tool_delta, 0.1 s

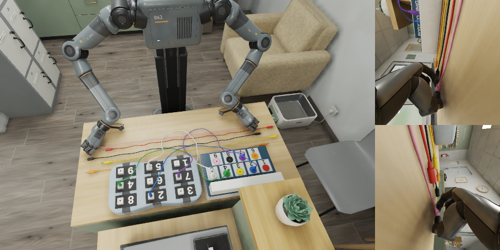R -484 937 456, -76 63 -16, 2 -23 -97, 0, tips 17 34 107, 25 57 109, 6 44 71, -13 40 62. L 398 937 610, 77 64 5, -25 23 94, 0, tips 17 -34 107, 25 -57 109, 6 -44 70, -13 -40 62. Base. Camera 945, 2 84 54, 100 -3 0

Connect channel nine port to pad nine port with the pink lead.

R487506486501502501499t503515493i499486491m500500497r500500497 L488494485499502499499t503485493i499515491m500500497r500500497 B500500500
